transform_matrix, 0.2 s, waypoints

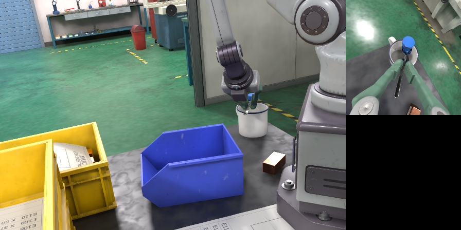R 231 -245 889, -2 -65 -76, -100 -6 7, 5. Camera 24 579 1208, 44 -82 -37, -90 -43 -11
matrix: 0.091 -0.996 -0.020 0.231 -0.761 -0.057 -0.646 -0.245 0.642 0.074 -0.763 0.889; gripper: 0.005

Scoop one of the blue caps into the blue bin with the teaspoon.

matrix: 0.087 -0.996 -0.019 0.231 -0.743 -0.052 -0.667 -0.245 0.663 0.072 -0.745 0.892; gripper: 0.000
